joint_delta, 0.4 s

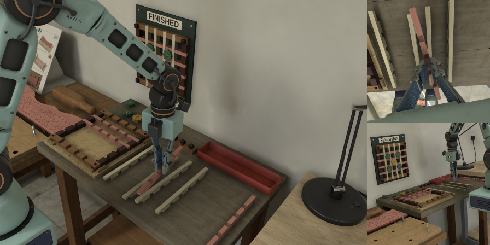R joints 23 19 5 115 -3 46 -27, 430 -138 76, 0 -1 -100, 18 -98 1, 11. Torso joints 321. Base. Camera -151 -636 725, 67 50 -55, 62 -78 5

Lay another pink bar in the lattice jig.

R458482549530480493438495 B500500500
